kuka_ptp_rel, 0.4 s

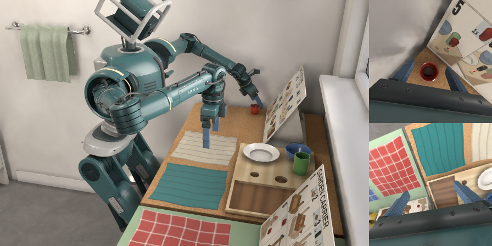R joints 108 54 -91 113 106 -98 60, 404 -219 1027, 0 0 -100, 0 100 0, 110. L joints 78 89 -100 96 -124 46 60, 449 582 828, 46 31 -83, 56 -83 0, 78. Torso joints 348. Base. Camera 657 -1284 1616, -28 85 -45, 95 31 0

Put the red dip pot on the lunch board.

L: PTP_REL {A1 -3.41, A2 -2.26, A3 -1.78, A4 -2.36, A5 -3.22, A6 -4.30, A7 4.23}
